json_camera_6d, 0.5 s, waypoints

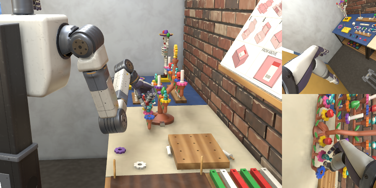R 34 58 1524, 33 93 -15, 58 -8 81, 18, tips 15 24 125, 15 70 125, 6 43 74, -10 40 66, -21 39 60. L -565 -448 1621, 1 96 28, -27 27 -93, 96, tips 15 12 123, 21 -106 124, 4 -106 125, -13 -107 122, -28 -104 102. Base. Camera 601, -1 -96 -28
{"right": {"position": [0.034, 0.058, 1.524], "rotation": [-0.742, 0.353, 0.570, 0.583, -0.080, 0.809], "gripper": 0.018, "thumb": [0.015, 0.024, 0.125], "index": [0.015, 0.070, 0.125], "middle": [0.006, 0.043, 0.074], "ring": [-0.010, 0.040, 0.066], "little": [-0.021, 0.039, 0.060]}, "left": {"position": [-0.565, -0.448, 1.621], "rotation": [0.964, 0.066, -0.258, -0.267, 0.270, -0.925], "gripper": 0.096, "thumb": [0.015, 0.012, 0.123], "index": [0.021, -0.106, 0.124], "middle": [0.004, -0.106, 0.125], "ring": [-0.013, -0.107, 0.122], "little": [-0.028, -0.104, 0.102]}, "base": [0.000, 0.000, 0.000]}

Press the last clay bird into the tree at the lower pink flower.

{"right": {"position": [0.034, 0.060, 1.524], "rotation": [-0.742, 0.353, 0.570, 0.583, -0.079, 0.808], "gripper": 0.005, "thumb": [0.015, 0.033, 0.125], "index": [0.015, 0.060, 0.126], "middle": [0.006, 0.044, 0.074], "ring": [-0.010, 0.040, 0.066], "little": [-0.021, 0.039, 0.060]}, "left": {"position": [-0.565, -0.448, 1.621], "rotation": [0.964, 0.066, -0.259, -0.267, 0.270, -0.925], "gripper": 0.096, "thumb": [0.015, 0.012, 0.123], "index": [0.021, -0.106, 0.124], "middle": [0.004, -0.106, 0.125], "ring": [-0.013, -0.107, 0.122], "little": [-0.028, -0.104, 0.102]}, "base": [0.000, 0.000, 0.000]}
